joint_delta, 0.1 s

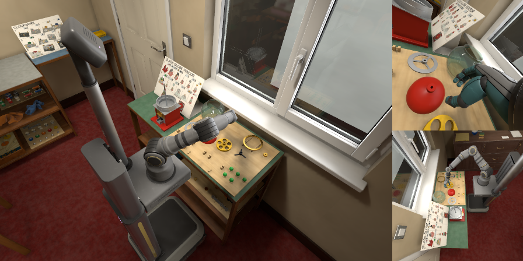R joints 50 51 53 99 -1 35 -58, 512 43 923, -15 14 -98, 66 75 0, 34, tips 13 16 105, 20 63 105, 5 62 105. Torso joints 588. Base. Camera -232 -569 1920, 46 49 -74, 73 -68 0

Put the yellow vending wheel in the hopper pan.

R543574469433472559418499t500500500i500500500m500500500
